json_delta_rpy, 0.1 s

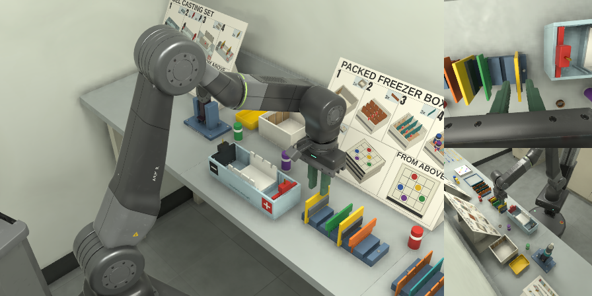R 485 -287 103, 0 -1 -100, 31 95 0, 24. Camera -369 -595 906, 66 45 -60, 52 -85 -6

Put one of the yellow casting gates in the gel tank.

{"arm": {"position": {"x": 0.0, "y": -0.2, "z": -7.7}}}
